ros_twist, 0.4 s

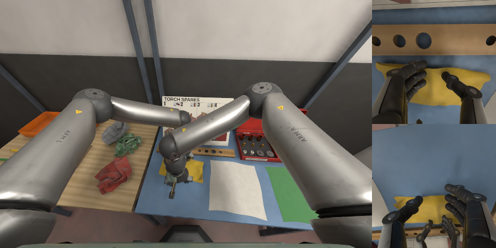R 366 34 54, 10 -2 -99, 13 99 0, 45, tips 0 -32 145, 23 30 146, 0 30 147, -23 31 147. L 499 19 21, 0 1 -100, -16 -99 -1, 30, tips 0 25 145, 23 -23 147, 0 -23 146, -23 -23 147. Base. Head 0 45. Camera 137 1 671, 70 0 -71, 0 -100 0

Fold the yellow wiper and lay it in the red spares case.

right_twist: {linear: {x: 0.000, y: 0.000, z: 0.000}, angular: {x: 0.00, y: 0.00, z: 0.00}}
right_gripper: {position: 0.045}
right_thumb: {thumb_x: 0.000, thumb_y: 0.000, thumb_z: 0.000}
right_index: {index_x: 0.000, index_y: 0.000, index_z: 0.000}
right_middle: {middle_x: 0.000, middle_y: 0.000, middle_z: 0.000}
right_ring: {ring_x: 0.000, ring_y: 0.000, ring_z: 0.000}
left_twist: {linear: {x: 0.000, y: 0.002, z: -0.012}, angular: {x: 0.00, y: 0.00, z: 0.00}}
left_gripper: {position: 0.030}
left_thumb: {thumb_x: 0.000, thumb_y: 0.000, thumb_z: 0.000}
left_index: {index_x: 0.000, index_y: 0.000, index_z: 0.000}
left_middle: {middle_x: 0.000, middle_y: 0.000, middle_z: 0.000}
left_ring: {ring_x: 0.000, ring_y: 0.000, ring_z: 0.000}
cmd_vel: {linear: {x: 0.000, y: 0.000}, angular: {z: 0.000}}
head: {pan: 0.00, tilt: 0.00}
